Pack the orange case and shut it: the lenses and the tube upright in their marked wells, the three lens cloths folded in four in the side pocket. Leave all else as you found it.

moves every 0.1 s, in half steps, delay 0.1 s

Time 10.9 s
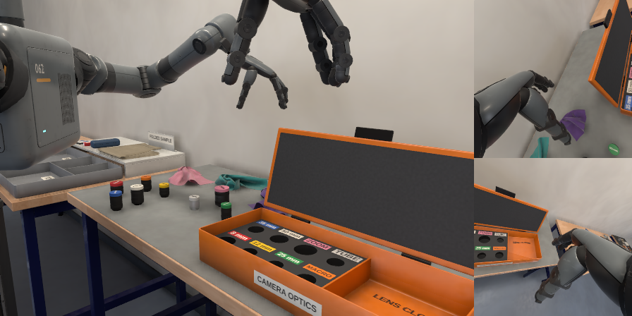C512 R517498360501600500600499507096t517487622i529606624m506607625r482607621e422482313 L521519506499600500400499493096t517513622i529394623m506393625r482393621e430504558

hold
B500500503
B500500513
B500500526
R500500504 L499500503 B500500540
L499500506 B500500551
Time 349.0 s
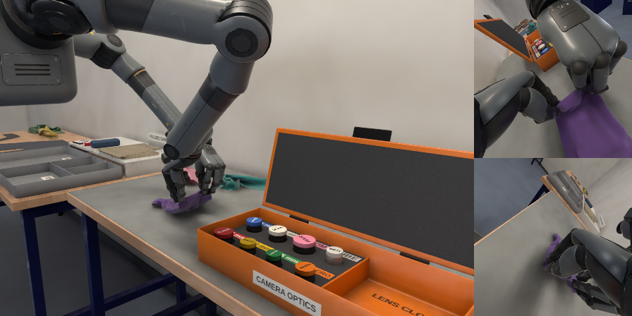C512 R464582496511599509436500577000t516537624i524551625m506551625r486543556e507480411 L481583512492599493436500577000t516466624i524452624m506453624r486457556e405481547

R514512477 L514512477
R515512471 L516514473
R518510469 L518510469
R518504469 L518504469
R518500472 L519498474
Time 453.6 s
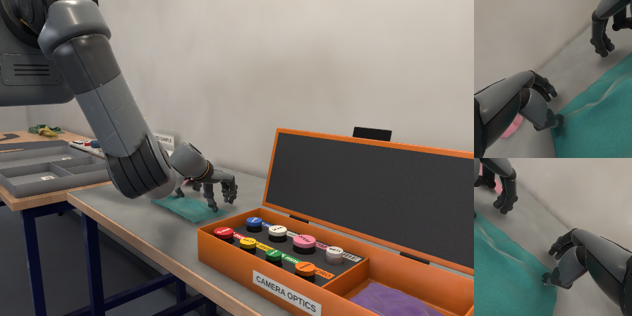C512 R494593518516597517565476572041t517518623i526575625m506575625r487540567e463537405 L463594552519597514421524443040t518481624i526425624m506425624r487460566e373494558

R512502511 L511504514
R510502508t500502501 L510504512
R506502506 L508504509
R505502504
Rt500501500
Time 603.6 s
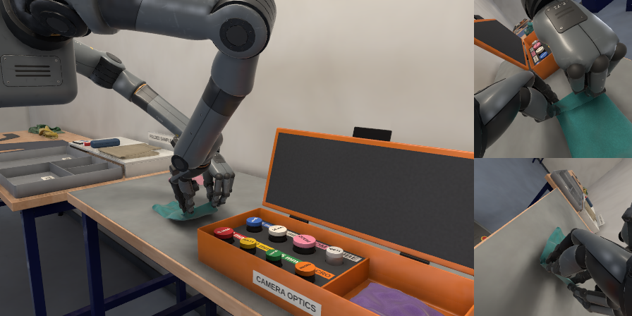C512 R471584485513598511436500577000t516539625i524551625m506549625r486543557e506479400 L488586499494600495436500577000t517464624i524447625m506451625r486457556e405495542

R497498502t503520493i499490496m500491495 L498498504
R494494506t503521492i499489496m500490495 L495494508
R490492511500502500500 L491492513498502501500
R486490516500504500500 L489488516498504501500
R484488520500504500500 L484486520500504500500
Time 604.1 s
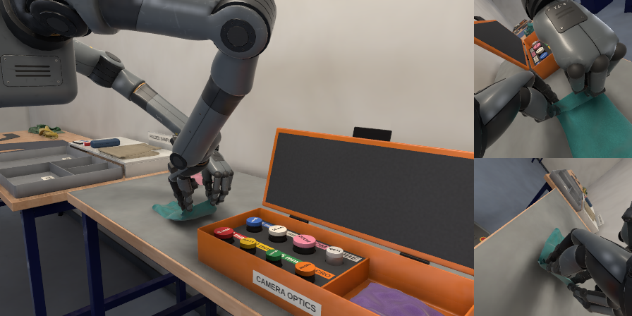C512 R470583487513599511437500578000t516539625i524550625m506548625r486543557e506480401 L486584501493600494437500578000t517464624i524447625m506451625r486457556e403494544

R481484522500504500500t503522492 L482484524500504500500
R478484526500504500500 L480484527500504500500
R477488527500504500500 L480488527500504500500
R475494528500504500500 L480494527
R477498527e498512527 L478498528
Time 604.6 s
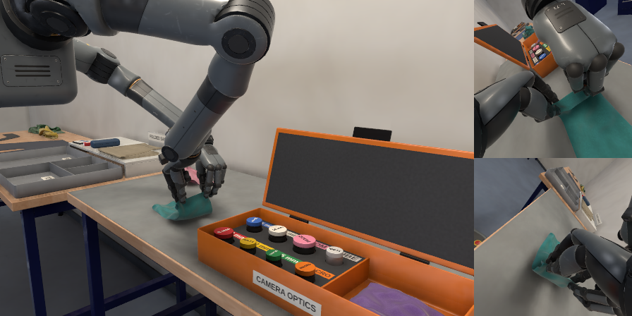C512 R464580494514599510440500580000t516539625i524550625m506548625r486543557e506482405 L481581507493600494439500580000t517464624i524447625m506451625r486457556e398491549

R477502527 L477500531
R476502530 L477502531
R477504527 L479506530
R478504528 L479504530
R478506528 L479506530
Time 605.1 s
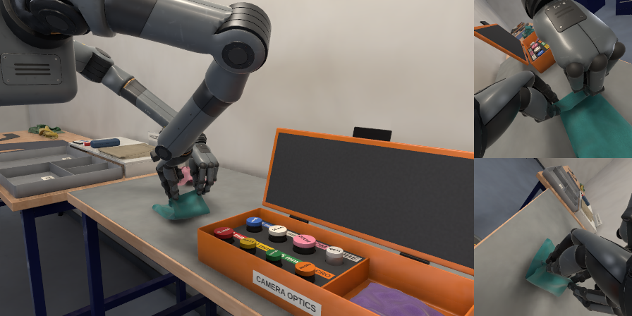C512 R458580502514599510440500580000t516539625i524550625m506548625r486543557e505486413 L475582515493600494439500580000t517464624i524447625m506451625r486457556e392491552

R477508527 L481508529
R477510527 L481510529
R477512527 L481510529
R478514526 L479512530
R478514526 L481514529
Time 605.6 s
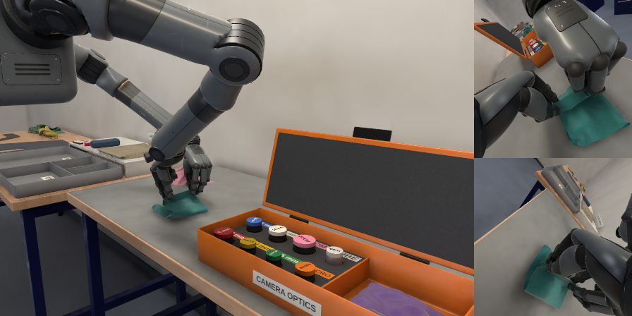C512 R453583509514599510440500580000t516539625i524550625m506548625r486543557e503491421 L469585522493600494440500580000t517464624i524447625m506451625r486457556e387492554

R478514526 L482514528
R478514526 L481514529
R478516526 L480514527
R478518526 L481516526
R485520517 L489520519
